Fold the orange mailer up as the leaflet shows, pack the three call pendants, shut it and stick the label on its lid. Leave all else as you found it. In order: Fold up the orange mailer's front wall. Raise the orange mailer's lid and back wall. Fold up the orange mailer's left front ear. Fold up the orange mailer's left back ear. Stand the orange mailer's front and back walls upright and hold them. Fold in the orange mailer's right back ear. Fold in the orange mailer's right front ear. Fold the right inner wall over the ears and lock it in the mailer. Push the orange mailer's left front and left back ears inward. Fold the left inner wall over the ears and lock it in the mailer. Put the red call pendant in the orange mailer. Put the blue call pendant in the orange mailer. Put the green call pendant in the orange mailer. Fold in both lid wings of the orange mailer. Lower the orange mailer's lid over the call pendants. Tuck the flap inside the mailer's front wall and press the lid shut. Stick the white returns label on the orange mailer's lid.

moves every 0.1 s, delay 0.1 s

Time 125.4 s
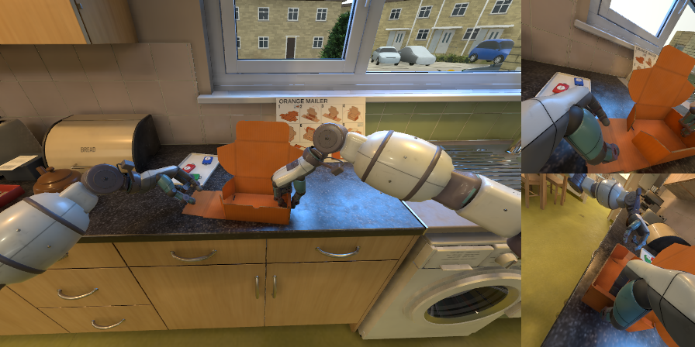C534 R522612380506600501400506508000t522543653i525566652m509556574e627568308 L444608388577563493491500400020t521471654i523415655m509446593e353602264 E500534

L508502504500501501500t500498499i500504499e501498505
L508502504t501490497i502515497m500500497
L507501504500500501500t500498500i500501500m499500500
L508502503500500501500t500496500i500501500m499500500
L508502503t501487497i502509497m500500498
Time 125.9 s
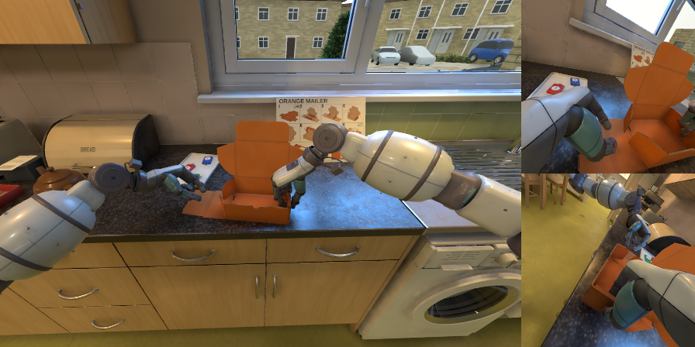C534 R522612380506600501400506508000t522543653i525566652m509556574e627568308 L447608388576564492490500401010t522465653i523421654m508446592e354601266 E500534

L508502504t500501501i500497501m501500501
L507502504500500501500t500496499i500502500m501500500
L507502504t499508502i498491503m500500502
L507502503
L508502503
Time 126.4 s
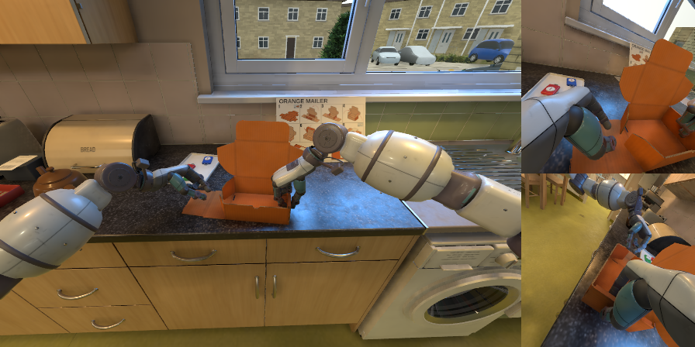C534 R522612380506600501400506508000t522543653i525566652m509556574e627568308 L451608389576565492490500401010t522463653i523420655m509446593e356602268 E500534

L508502503500500501500
L508502504
L508502504500501501500
L508503504
L508502503
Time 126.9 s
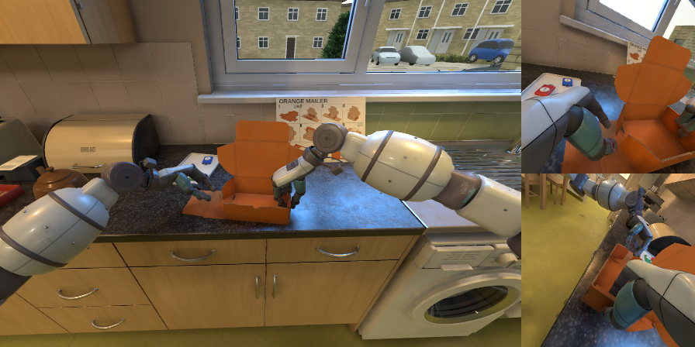C534 R522612380506600501400506508000t522543653i525566652m509556574e627568308 L455608389574566492489500401012t521465653i523419655m508446593e358603271 E500534

L508502503500500501500
L510502503
L517502503500500503500
L525502502500500504500
L530501502501500504500
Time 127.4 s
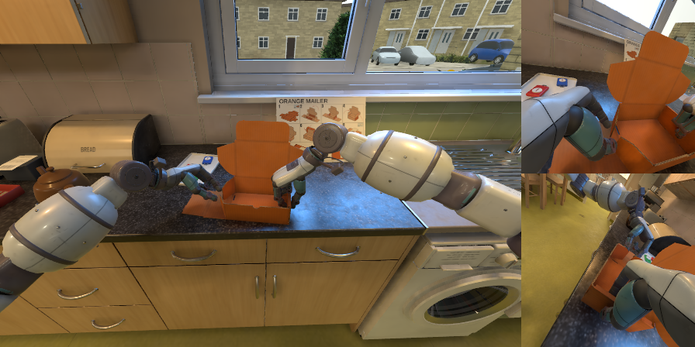C534 R522612380506600501400506508000t522543653i525566652m509556574e627568308 L464608389572569492489500401012t521465653i523419655m508446593e361604274 E500534

L531502502501500504500
L531501502501500504500
L531501503502500504500i500500499
L531502503505500503500e514505512
L529503505507500501500
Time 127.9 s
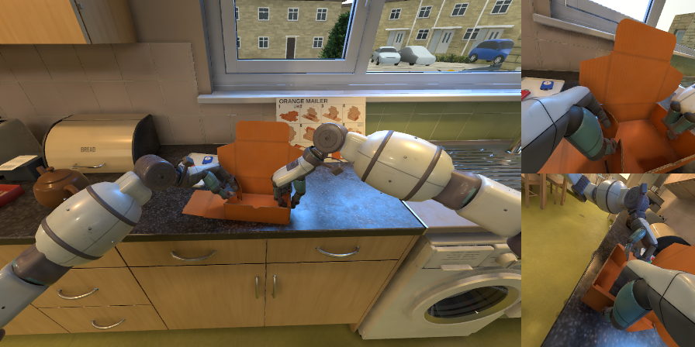C534 R522612380506600501400506508000t522543653i525566652m509556574e627568308 L479608390567574496488505401012t521465653i523420654m508446593e368606282 E500534

L520505508509500499500i500498500
L510506512511500498500
L504507513512500497500
L503506511511500497500t501499500
L499505503504500499500t501495499i500503500m500500499
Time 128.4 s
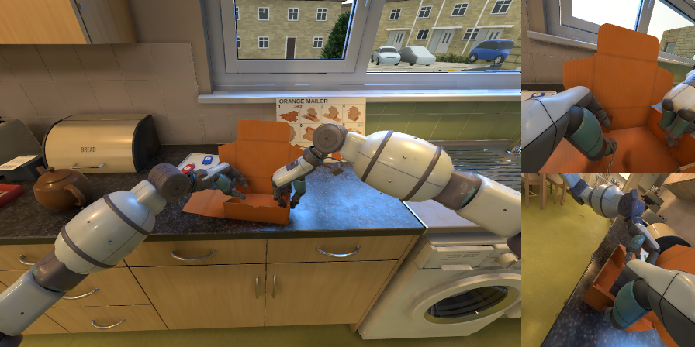C534 R522612380506600501400505508000t522543653i525567652m509556574e628568308 L484610394570571509489523403012t521465653i523419654m509446592e372612280 E500534

L494502494497500500500t501490498i501508499m500500496
L490501488493500501500t501489498i501510498
L487502487491500500500t500496499i500504499m500500496
L478501493490500500500t499505501i499497501m500500496
L469500499489501499500i499495501m500500496
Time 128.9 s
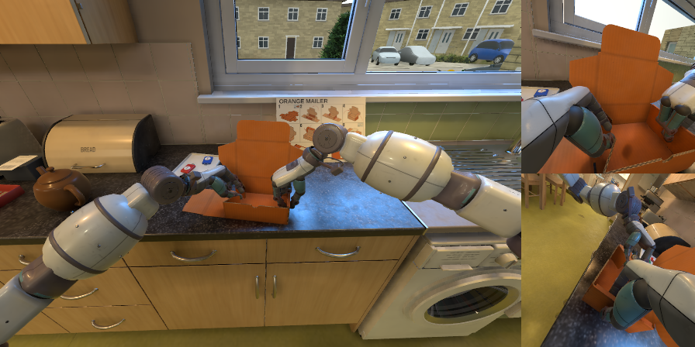C534 R522612380505600501400505508000t522543653i525567652m509556574e627568308 L478609388569572502489513401000t523454651i524427653m509446587e367609277 E500534

L463499503489501498500t499508502
L462500504490501498500i500497501
L462500506493500497500t499508502m500500501
L467500507497500495500t499510502i499496501m500500505
L478501506t499507501e491495491
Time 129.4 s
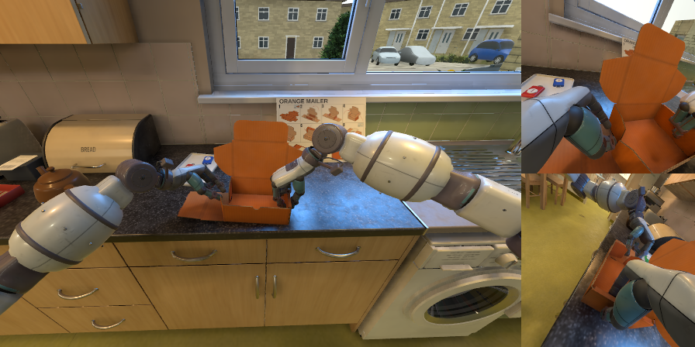C534 R522612380505600501400505508000t522543653i525567652m509556574e627568308 L459608389574567492489501401010t521463653i523420655m509446587e360603273 E500534

L492503504
Lt500501500m500500503
L502504502m500500503
hold
Lm500499502
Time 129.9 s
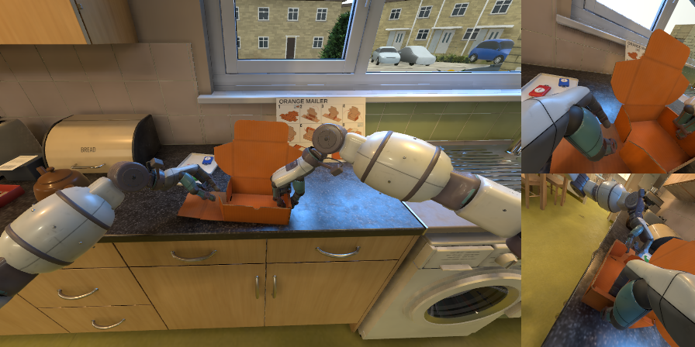C534 R522612380505600501400505508000t522543653i525567652m509556574e627569308 L458608390574567492489501401013t521466653i523419655m509446592e359602272 E500534

hold
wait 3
L501503504
hold
hold
hold
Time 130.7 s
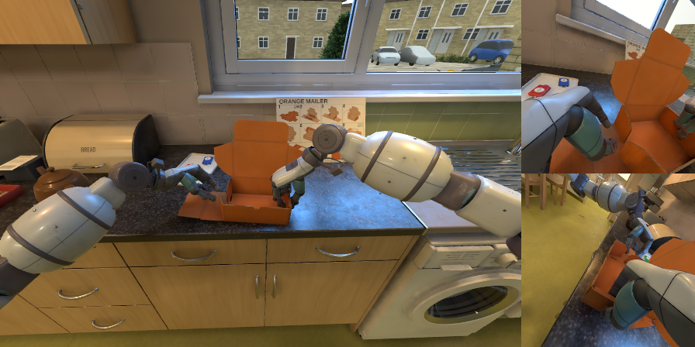C534 R522612380505600501400505508000t522543653i525567652m509556574e627569308 L458609390574567492489501401013t521466653i523419655m509445593e359602272 E500534

L512502501500500502500
L524503499499500504500
L532503497499500505500
L532502498499500505500
L532503496498501505500
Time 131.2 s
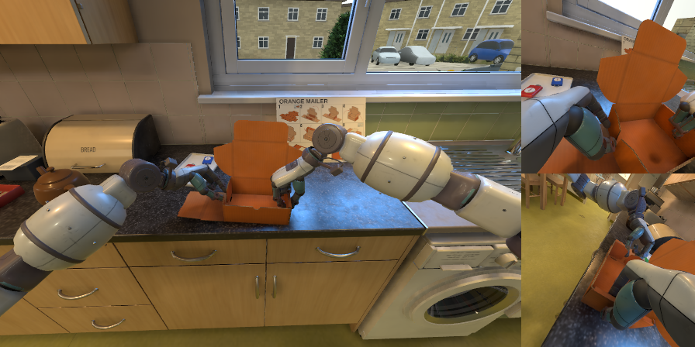C534 R522612380505600501400505508000t522543653i525567652m509556574e627568308 L468609388570571492489499401011t521463653i523419655m509445593e363603277 E500534

L531503497497500504500t500503501
L530504496493500504500t501502501
L529504495489500503500t501502501
L520504494487500502500
L510506492486500501500e505493512
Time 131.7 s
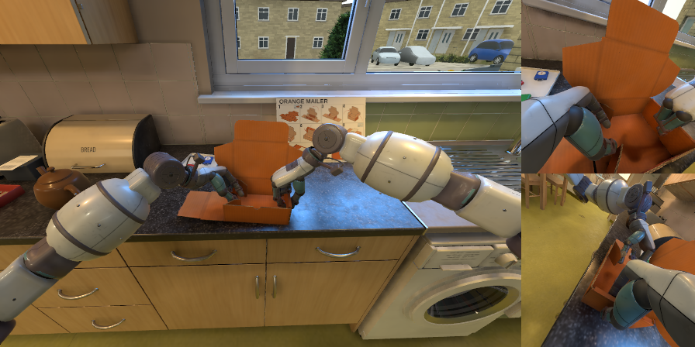C534 R522612380505600501400505508000t522543653i525567652m509556574e627569308 L482610384566573482489486402014t521466654i523419655m509445593e370604286 E500534

L502506491487500501500t501500500i500499500
L501505492488500501500
L499503501496501500500
L496500511505501499500
R502518501 L493500516511500499500
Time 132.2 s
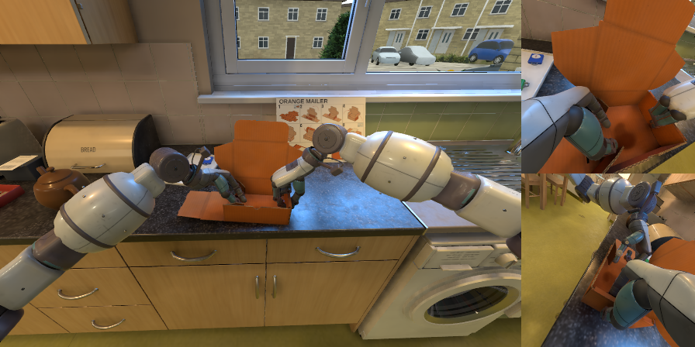C534 R522612380505600501400505508000t522543653i525567652m509556574e627569308 L482611382566571474489475404013t522466654i523419655m509445593e370602288 E500534

L491499517512500498500t500500499
L482499515512500498500
L471500513511500497500
L464500511510499496500
L464501509508500495500
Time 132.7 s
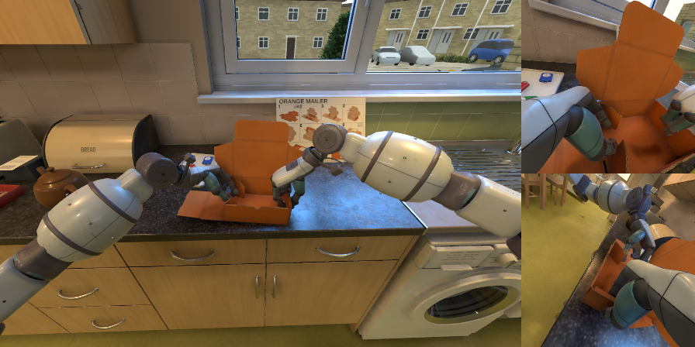C534 R522612380505600501400505508000t522543653i525567652m509556574e628569308 L470609389569571490489497401013t522466653i523418655m509445593e365603280 E500534

L464501508504500494500
L462501506501500494500
R502515501 L457502502499501495500
R502512501 L450502499498501497500
R502508501 L446503498497502498500
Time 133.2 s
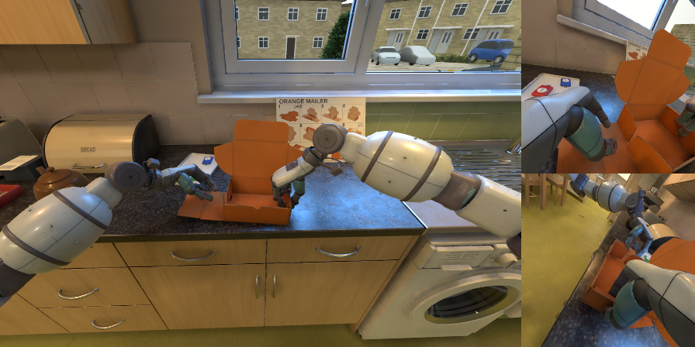C534 R522612379505600500400505508000t522544653i525567652m509556574e627569308 L451609389574566491488500401013t522466653i523418655m509445593e356601269 E500534

R502505501 L446503497
L447503497498502499500e484488483
R501505501 L450502496498502499500e486488485
L467501498
L487502499
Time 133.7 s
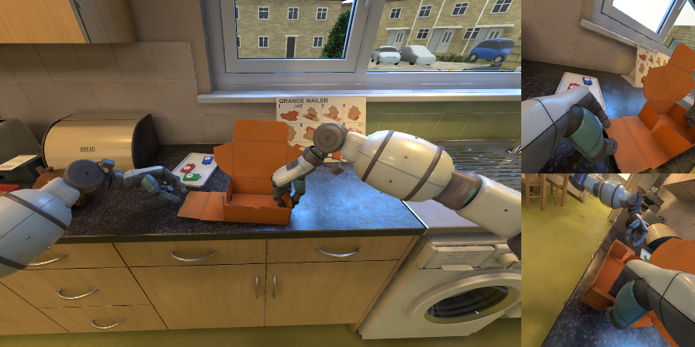C534 R522612379505600500400505508000t521544653i525567652m509557575e628568307 L426609387576564487485498401013t522466653i523418655m509445593e349596260 E500534

hold
hold
hold
hold
hold
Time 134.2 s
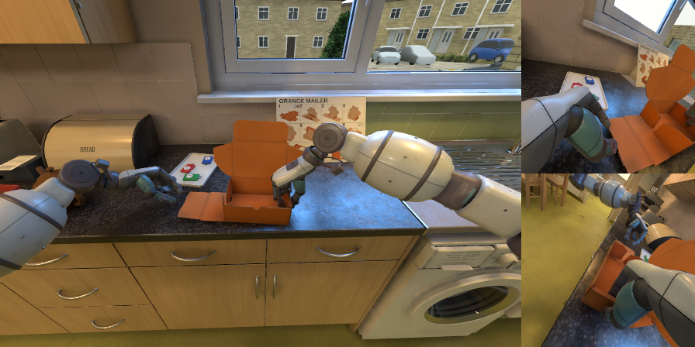C534 R522612379505600500400505508000t521544653i525567652m509557575e628568307 L426609387575564487485497401013t522466653i523418655m509445593e349596260 E500534

L500500500
hold
hold
hold
L499505495499499500500t499502501i499498500
L497508490499497500500t499506501i499494500
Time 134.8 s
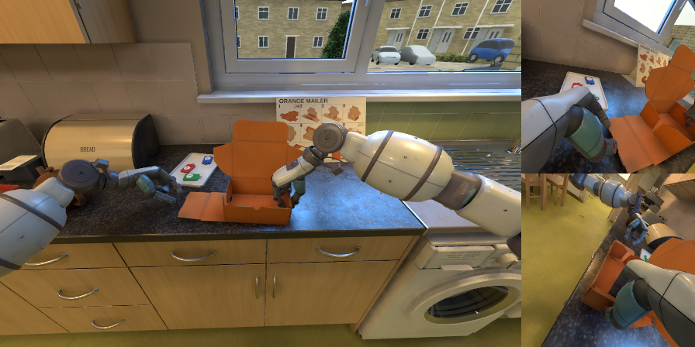C534 R522612379505600500400505508000t521544653i525567652m509557575e627568307 L426610385576564487486497401015t522467653i523417655m509445593e348596259 E500534

L496510487500496500500t500509500i499491500
R501505500499500501500 L496509488500496500500t500511500i499489500
R503505500499500504500 L497510488500497500500t500511500i499489500
R504505500499500508500 L497508489500497500500t500508500
R506505500499500510500 L501505492
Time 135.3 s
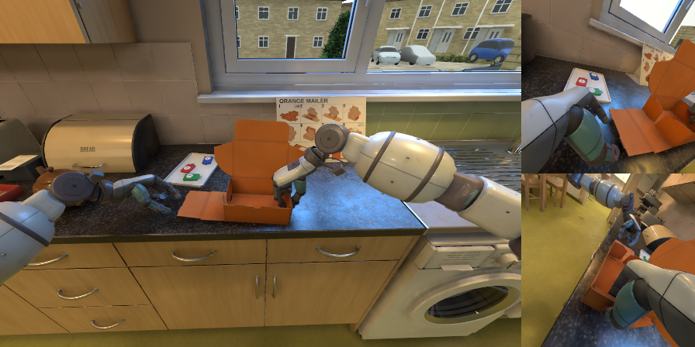C534 R523612379499600500400499508000t521544653i525567652m509557575e629570305 L424614379576564492492497400036t521481653i521403655m509445593e344594250 E500534

R506506500499500511500 L503502497
R505506500499500511500e510511487 L505502500
R505506500499500510500 L506502501
R503506500499500507500 L509501501
L513500500
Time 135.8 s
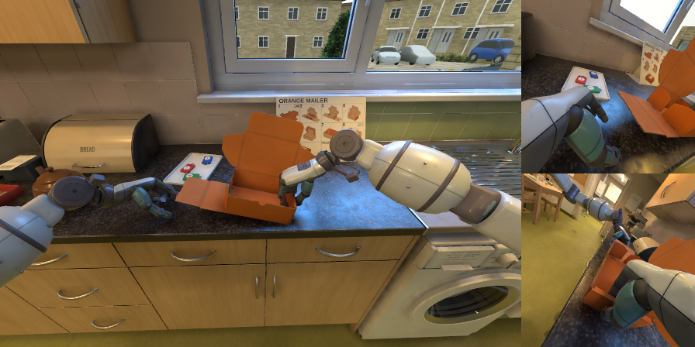C534 R524612379484599501402484508000t521544653i525568653m509557575e634574300 L426614379576564492492497400038t521482653i521402655m509445593e344594250 E500534

L515501500
L515501500
L515501501
R499505501499500499500 L514499501
R497505501499500494500 L509494501
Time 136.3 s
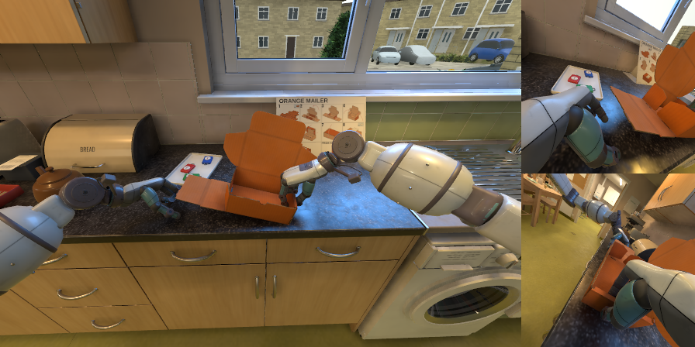C534 R524612379484599501402484508000t521544653i525568653m509557575e634574300 L434614378576564492492497400038t521482653i521402655m509445593e346596252 E500534

R494505501499500489500 L504488500500499500500
R493505501499499486500 L503485500501499502500e495490502
R493506501499499485500 L506486500502499504500e496489504
R493506501499500485500 L512487500507502507500
R493506501499500486500 L517488499512506509500
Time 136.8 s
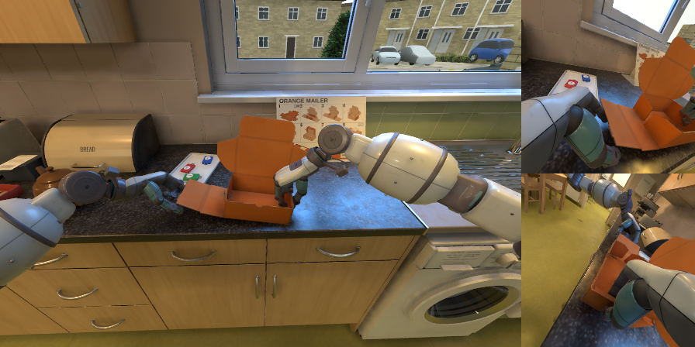C534 R522612379505600500400505508000t521544653i525567652m509557576e628568307 L437607378573568495492500400038t521482653i521402655m509445593e345593254 E500534

R495505500499500491500 L514490500514510509500
L509492501513513508500
R500505501 L505494501512515507500
L505494501512516506500i501500499
L505494501512516507500
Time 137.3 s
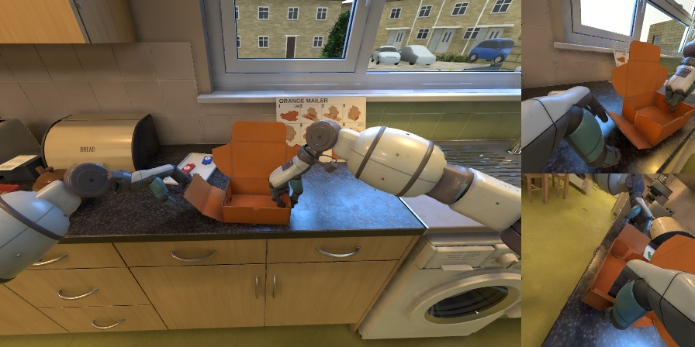C534 R521612379513599500401513508000t521544653i525567652m509556576e625566310 L441603378561579497467522408038t522482653i521402654m509445593e347594258 E500534

L505494501512515507500
L505494502511516508500
L505494502510516508500
L505494503509517508500i500500501
L504494503509516508500
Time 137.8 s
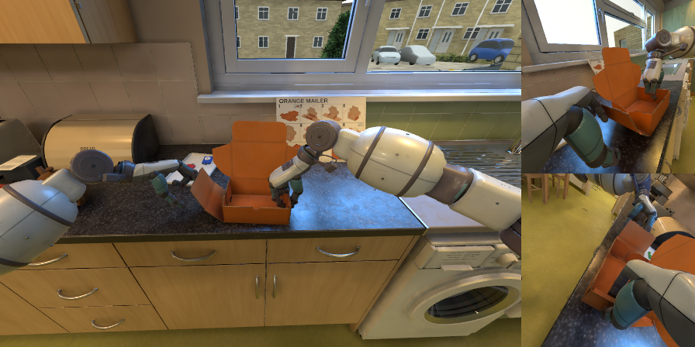C534 R521612379513599500401513508000t521544653i525567652m509556576e625566310 L443600379550586498443531424038t522482653i522402654m509445593e351595265 E500534

L504494503509517508500
L504495502508515508500
L504497501505510505500
L501499501
Li500499500
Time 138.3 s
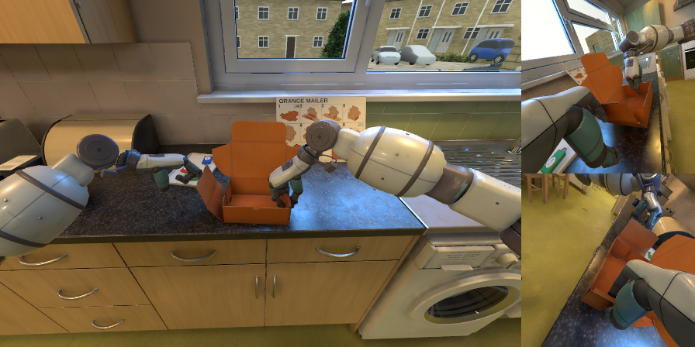C534 R521612379513599500401513508000t521544653i525567652m509556576e625566310 L444598379541591499426532441038t522482653i522402655m509445593e354595272 E500534

hold
hold
L504497502503509503500
L506493503506518506500
L509489505507523507500
L508490505507523508500
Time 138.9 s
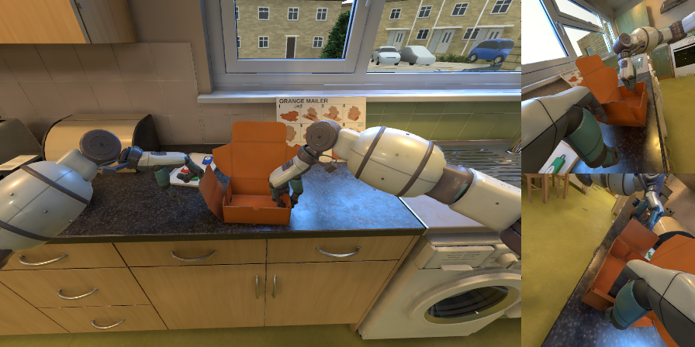C534 R521612379513599500401513508000t521544653i525567652m509557576e625566310 L445597380536593498417532455038t521482653i522402655m509445593e358594279 E500534

L509490504507523508500
L508490503507523507500
L508489503507523507500i499500499
L509491503507521506500
R500505500499500501500 L514495503505513499500e513497515
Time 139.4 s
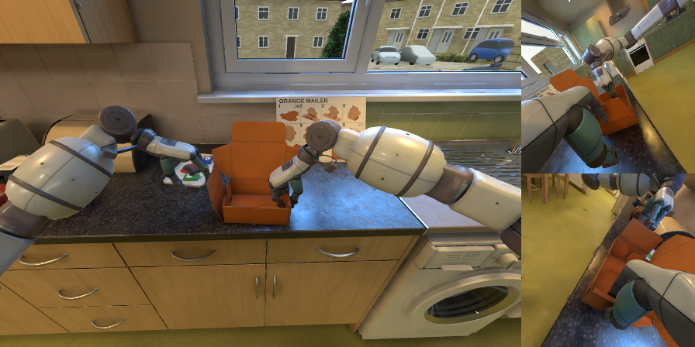C534 R521612379513599500401513508000t521544653i525567652m509557576e625566310 L449591381524597499403524495038t521482653i521402654m509445593e368589294 E500534

R501505500 L518501501501505491500e509509503
R501505500499500502500 L520505500499501488500e508517497
R501505500499500502500 L521507500499500489500i500498501e509518498
R502505500499500503500 L523508500
R502505500499500503500 L524510500
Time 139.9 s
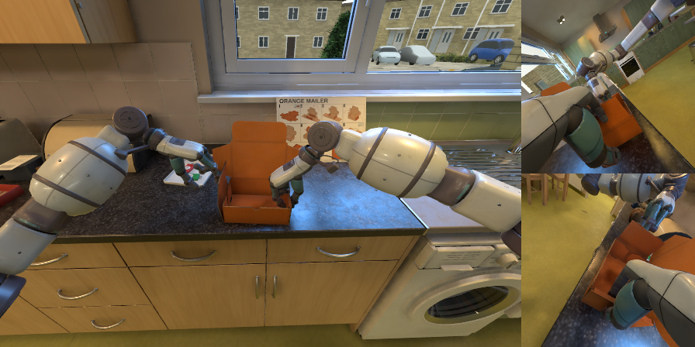C534 R522612379511599500401511508000t521544653i525567652m509557576e626567309 L459592381537593499407537503038t521482653i521402654m509445593e372595294 E500534

L522512500
L521514500
L520517500500500500500
L520518500
L520518500500500502500i500497500
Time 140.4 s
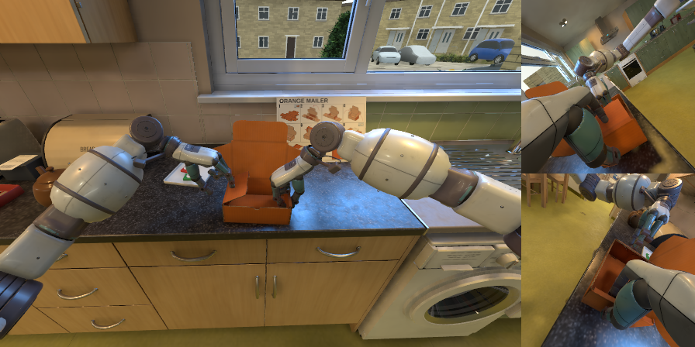C534 R522612379509600500401509508000t521544653i525567652m509557576e626567309 L469597381538593499407538503038t521482653i521403655m509445593e377599296 E500534

L520516500500500505500i500498500
L518511501501500510500
L514508501501500514500
L511506501501500517500
Rt504527489 L507507501500500517500i501500500
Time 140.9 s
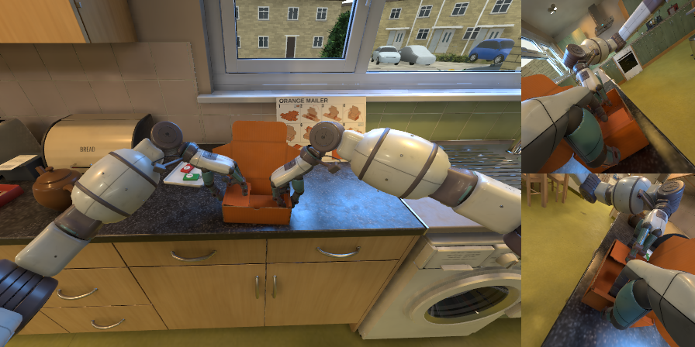C534 R522612379509600500401509508000t521544653i525567652m509557576e626567309 L477604380521598500402521504039t521482653i521400655m509445593e381597301 E500534

L503505501500500512500i501501500
Le499492504
L500501500
Li500501500
R501505500499500501500 Li500502500
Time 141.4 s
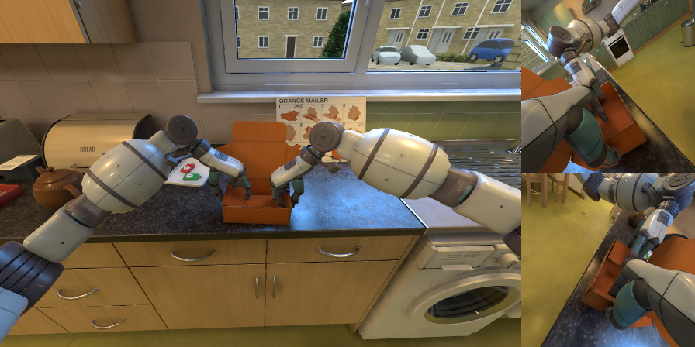C534 R522612379509600500401509508000t521544653i525567652m509557576e626567309 L478605380511599500401511503039t522482653i522400655m509445593e382593304 E500534

L500501501
L499502501500500502500t500497500i499500500
L497504500500499505500t500495500i500499500
L496506500501499507500
L496507500501499507500t500496500
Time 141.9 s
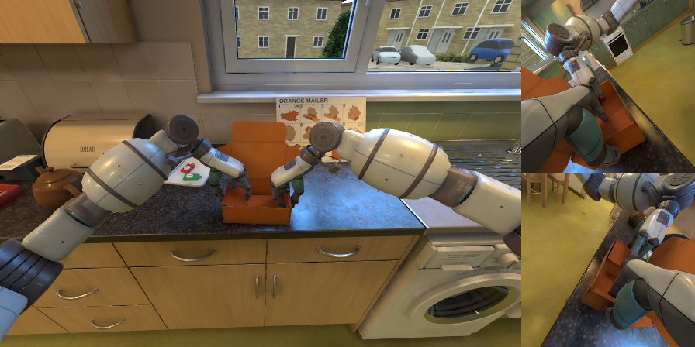C534 R522612379509600500401509508000t521544653i525567652m509557576e626567309 L476606380506600500400506503036t522479653i521398655m509445593e381592304 E500534

L496507500500500508500t500496500i500501500
L496507500500500508500i500501500
L497507500500499508500t499497500i500501500
L497507499500499508500t500497500i501500500
L496505500500500506500t500497500
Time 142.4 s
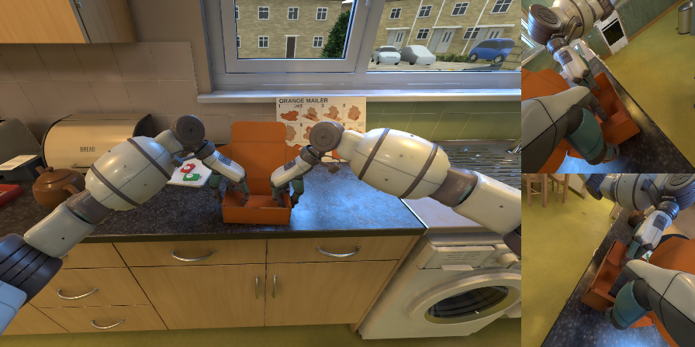C534 R522612379509600500401509508000t521543653i525567652m509557576e626567309 L474609380493600501400493502032t521474653i521398655m509445593e382589306 E500534

L497505500t500497500
L497503501t500497500
L497503501t500497500
L497503501t500497500
L496503501t500497500i500501500
L495504501499499499500t500497500
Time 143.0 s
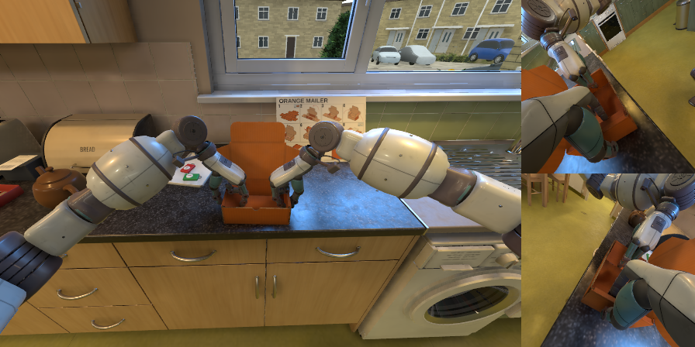C534 R521612379509600500401509508000t521543653i525567652m509558577e626567309 L473610380490599501401490502028t522469653i521396654m509444593e381589306 E500534

L495504501t500497500
L494505501t500497500i500501500
L493505501500500499500t500497500
Li500501500
Lt499498500
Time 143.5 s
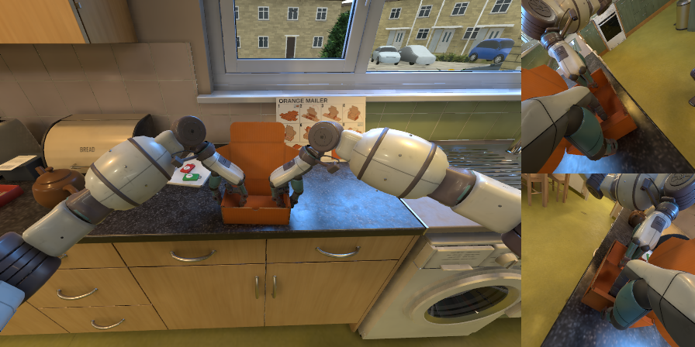C534 R521612379510600500401509508000t521543653i525567652m509558577e626567309 L472610380491600501400490502024t522465653i521396654m509443593e381589306 E500534

Lt499498500
hold
Lt500497500
Lt500497500
Lt500497500
Lt500497500
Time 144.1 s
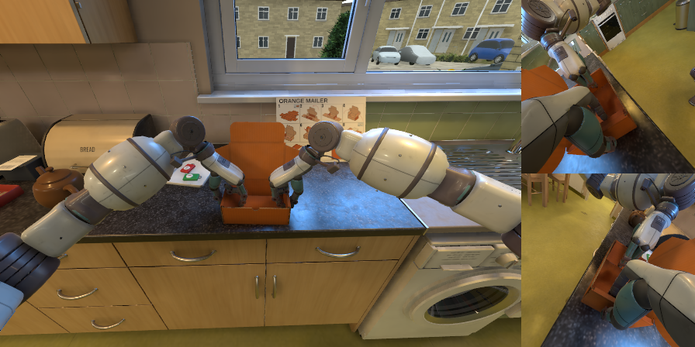C534 R521611379509600500401509508000t521543653i525567652m509558577e626567309 L472610380490600501400490502020t521460653i521396654m509443593e381589306 E500534

Lt500497500
Lt500516499i501515500
L499503502499500498500t500520499i501518500m500503500
L503501502499500497500t500517499i501518499
L507498503499500496500t500505500i501513499m500503500
L509496503499500496500t500498500m500502500
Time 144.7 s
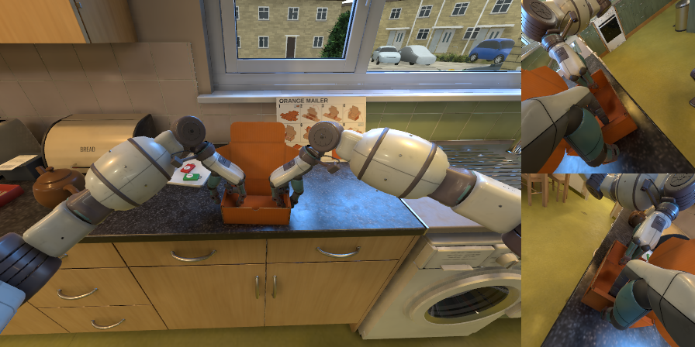C534 R522611379510600500401510508000t521543653i525567652m509557576e626567309 L474609380493600501400493503028t521478653i522411654m509446593e382589306 E500534

L509494502500500495500
L507494501500500494500m500499500
L504496501500500495500i500501500
Li500499500
Lt500498500i499498500
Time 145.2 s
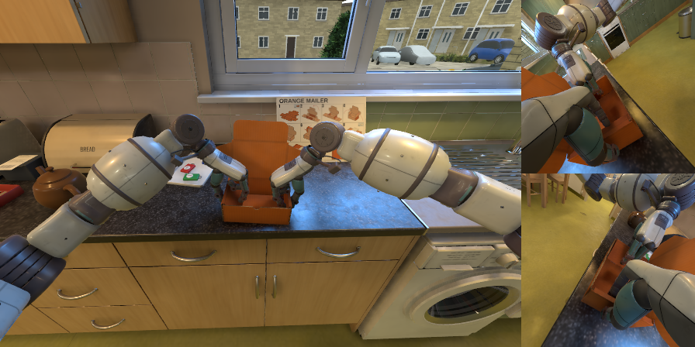C534 R522612379508600500401508508000t521544653i525567652m509557576e627567309 L477607380500600500400500503026t521477653i523415654m509446593e383591306 E500534

Li499497500
R501505501 Li499497500
Lt500497500i499497500
hold
Lt500497500i499498500
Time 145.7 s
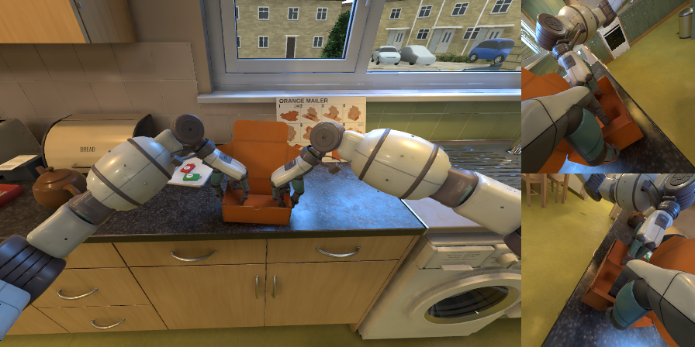C534 R522612379508600500401508508000t521544653i525567652m509557576e626567309 L477607380500600501400500503027t521476653i522411654m509446593e383591306 E500534

Lt500497500
Lt500493499i500503500
L500502501500500501500t501483497i502515498m500500497
L500503501500500502500t502473494i504525494m500501496
L500503500500500503500t502470492i504526492m500500496
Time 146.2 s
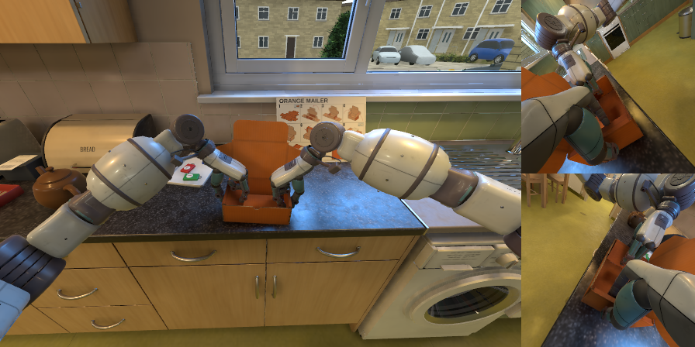C534 R522612379508600500401508508000t521543653i525567652m509557576e627567308 L476607380499600501400499503017t522471653i524421653m509446590e383591306 E500534

Rt505528489 L501503500500500503500t502469491i503519494m500500496
Lt503471491i502511497m500500496
L502503501500500502500m500500496
L502503500500500502500t503472491m500500496
L501504500499500502500m500500496
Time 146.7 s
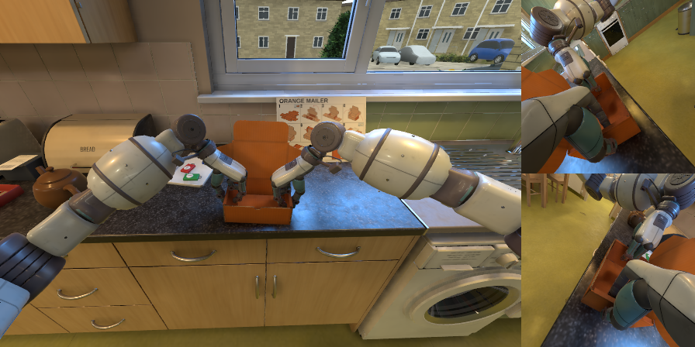C534 R522612379509600500401509508000t522543653i525566652m509557576e627567308 L475608380495600501400495502007t522465652i525429651m509446584e383590306 E500534

L501504500499501502500m500500496
L500504501500501502500
L500504501500500502500m500499498
L499504500500500502500
L498504500500500502500t503474491m500498498
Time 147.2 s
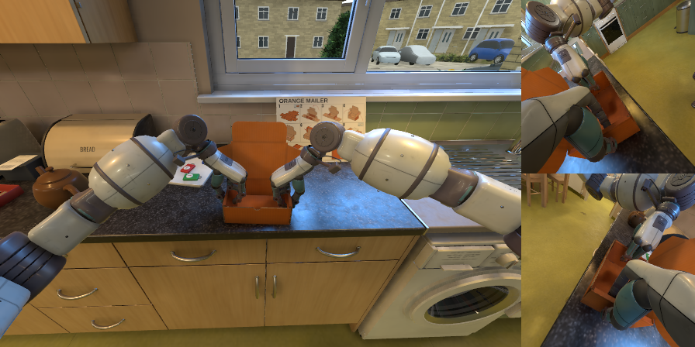C534 R522612379509600500401509508000t522543653i525566652m509557576e626567309 L475609380493600500400493503007t522464652i525428651m509445580e383589307 E500534

L497503501
L497504501
L496504501
L496504501
L495504501t504477492i502514496
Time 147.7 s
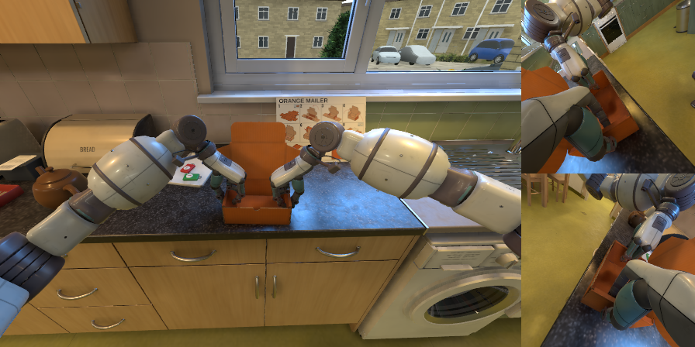C534 R522612379509600500401509508000t522543653i525566652m509557576e626567309 L474609380493600501400493503006t522461652i525426652m509444578e382589306 E500534

L495505501
L494505501
Li502517494
hold
hold
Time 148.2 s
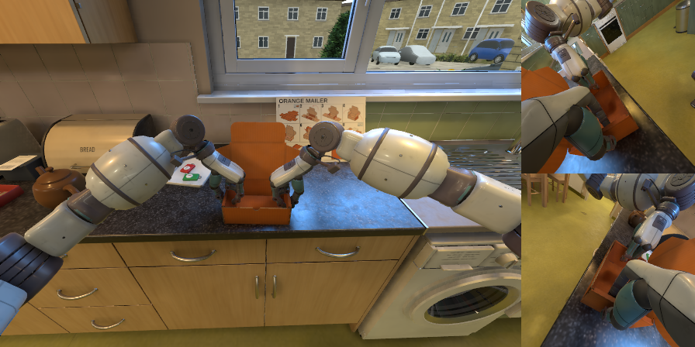C534 R522612379509600500401509508000t522543653i525566652m509557577e626567309 L473609380493600501400493503005t522459652i524425652m509444578e382589306 E500534

hold
L499503503500500501500t503485495i502513496
L502501505500500500500t501495499i501504499
L505499506500500499500t500500499i500499500
L507496505500500498500t500500499
L507493503500500497500t500499499i499498500
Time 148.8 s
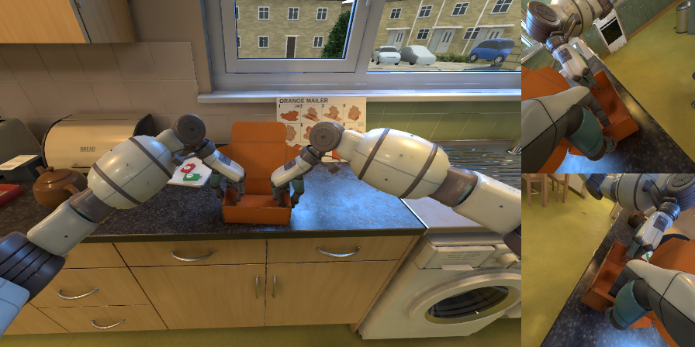C534 R522612379509600500401509508000t522543653i525566652m509557576e626567309 L474609382494600501400494503008t522463652i524425652m509444578e383589307 E500534

L506491501500500497500i499498500
L505490501500500497500t500498499i499497500
L504491501500500497500t500503500i499490502m500501504
L503494501t500506500i498485502m500501507e499497501
Lt500506501i498484502m500500507e499497500
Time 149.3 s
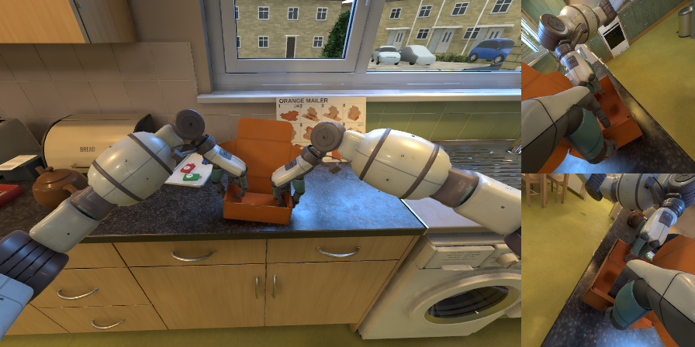C534 R522612379508600499401508508000t522543653i525566652m509556577e626567308 L476604382499600501400499503020t522470653i523416653m509444580e383589307 E500534

Lt500505501i498488501m500500507
Li499492500m500500507
Lt500497500i500498500m500501507
Lt500490499i501508500m500501503
Li501511500m500501499
